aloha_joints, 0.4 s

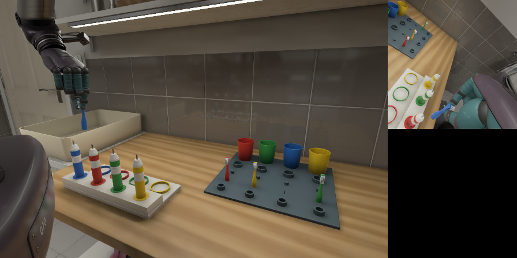R joints -47 41 46 90 140 -101 -13, 214 370 258, -1 -5 -100, 43 -90 4, 0, tips 16 39 124, 16 55 125, 6 45 63, -10 43 55, -22 42 50. Torso joints 763. Base. Camera 196 -241 351, 46 84 -29, 87 -49 -3
[-0.825, 0.716, 0.808, 1.577, 2.447, -1.769, -0.230, 0.00, 0.016, 0.039, 0.124, 0.016, 0.055, 0.125, 0.006, 0.045, 0.063, -0.010, 0.043, 0.055, -0.022, 0.042, 0.050, 0.763, 0.000, 0.000, 0.000]

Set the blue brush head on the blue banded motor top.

[-0.998, 0.877, 0.782, 1.334, 2.427, -1.863, -0.179, 0.00, 0.022, 0.076, 0.103, 0.024, 0.018, 0.101, 0.006, 0.045, 0.063, -0.010, 0.043, 0.056, -0.021, 0.042, 0.051, 0.763, 0.000, 0.000, 0.000]
